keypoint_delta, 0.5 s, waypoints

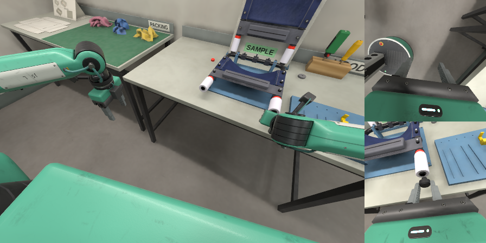R 358 408 346, 41 60 69, 86 0 -52, 28. L -257 397 382, 0 100 0, 27 0 96, 72. Base. Head 15 51. Camera 1291, 0 78 63, 100 0 0

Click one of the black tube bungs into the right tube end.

R498515504525494490478493519 L500500500 B500500500
